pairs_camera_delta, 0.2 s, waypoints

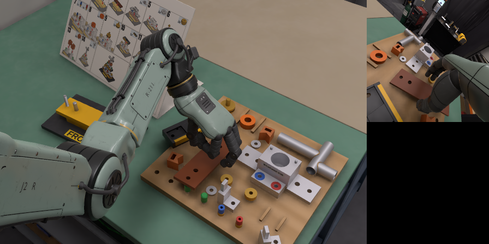R 62 61 975, -3 73 68, 82 41 -40, 70, tips 20 12 149, 30 102 150, 8 101 150, -13 48 80. Base. Camera 819, -1 -69 -73

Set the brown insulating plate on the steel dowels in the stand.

position x=+0 y=+0 z=+0 grip=-2 thumb thumb_x=+0 thumb_y=+3 thumb_z=+0 index index_x=+0 index_y=-3 index_z=+0 middle middle_x=+0 middle_y=-1 middle_z=+0 ring ring_x=+0 ring_y=+0 ring_z=-1 | base forward=+0 left=+0 turn_left=+0.0
